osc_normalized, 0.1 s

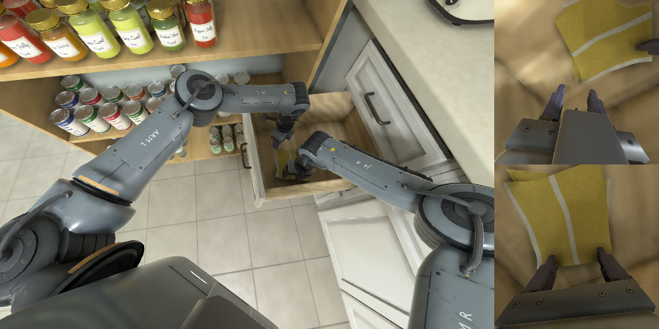R 502 -35 480, -1 -1 -100, 44 -90 0, 75. L 600 96 510, -1 -3 -100, -99 12 0, 45. Base. Head 31 69. Camera 208 29 1181, 31 19 -93, 52 -85 0

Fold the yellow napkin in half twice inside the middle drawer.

[-0.012, -0.008, -0.014, 0.000, 0.000, 0.000, -0.60, 0.000, 0.000, 0.000, 0.000, 0.000, 0.000, 0.04, 0.000, 0.000, 0.000, 0.000, 0.000]
